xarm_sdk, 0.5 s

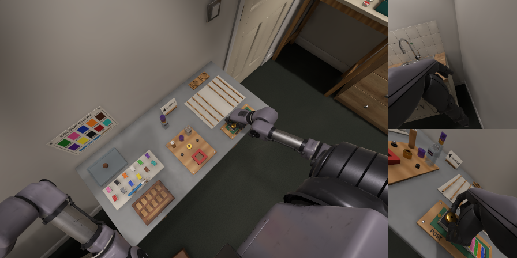R 300 -441 31, -1 1 -100, 99 16 -1, 8, tips 14 29 108, 22 61 109, 5 43 70, -11 40 62, -27 38 56. L 509 394 335, 40 14 -91, 12 -99 -10, 96, tips 15 12 123, 26 -105 124, 5 -106 125, -16 -106 122, -40 -102 103. Base. Camera 200 -39 887, 26 -26 -93, -71 -71 0
right.set_servo_cartesian([299.9, -440.7, 31.1, -179.6, -0.6, 98.9])
right.set_gripper_position(74)
right.move_thumb(14.0, 28.9, 107.5)
right.move_index(22.2, 61.1, 108.6)
right.move_middle(5.0, 43.4, 69.6)
right.move_ring(-11.4, 40.5, 61.5)
right.move_little(-27.1, 37.6, 56.0)
left.set_servo_cartesian([509.2, 394.1, 334.8, -173.9, -24.1, 4.6])
left.set_gripper_position(850)
left.move_thumb(15.0, 12.0, 123.1)
left.move_index(25.9, -105.4, 124.4)
left.move_middle(5.0, -106.2, 125.3)
left.move_ring(-16.1, -106.4, 121.7)
left.move_little(-39.7, -102.0, 103.2)
base.move(0.0, 0.0, 0.0)

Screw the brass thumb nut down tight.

right.set_servo_cartesian([296.4, -441.2, 30.5, -180.0, 0.1, 43.3])
right.set_gripper_position(0)
right.move_thumb(16.8, 39.3, 103.7)
right.move_index(21.3, 51.5, 103.9)
right.move_middle(5.0, 43.5, 64.1)
right.move_ring(-11.5, 41.9, 56.5)
right.move_little(-27.2, 38.8, 52.4)
left.set_servo_cartesian([509.3, 394.0, 334.8, -173.8, -24.1, 4.6])
base.move(0.1, -0.1, 0.0)
